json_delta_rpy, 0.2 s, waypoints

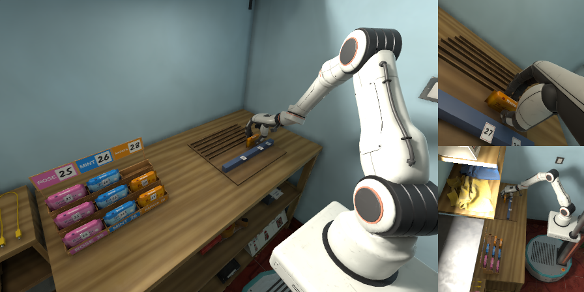R 704 -250 877, 25 2 -97, 96 11 25, 32, tips 21 40 176, 34 92 178, 9 92 178, -14 57 86, -31 56 79. Base. Camera 56 459 1493, 65 -48 -59, -57 -82 4

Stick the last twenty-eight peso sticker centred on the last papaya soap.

{"arm": {"position": {"x": -2.1, "y": -1.4, "z": 19.5}, "rotation": {"roll": 0.0, "pitch": 0.3, "yaw": 0.0}, "grip": 0.20, "thumb": {"thumb_x": 0.0, "thumb_y": 3.5, "thumb_z": 0.0}, "index": {"index_x": 0.0, "index_y": -3.0, "index_z": 0.5}, "middle": {"middle_x": 0.0, "middle_y": -3.0, "middle_z": 0.0}, "ring": {"ring_x": 0.0, "ring_y": 0.8, "ring_z": 7.5}, "little": {"little_x": 0.7, "little_y": -0.4, "little_z": 5.4}}, "base": {"forward": -0.1, "left": 0.2, "turn_left": 0.0}}
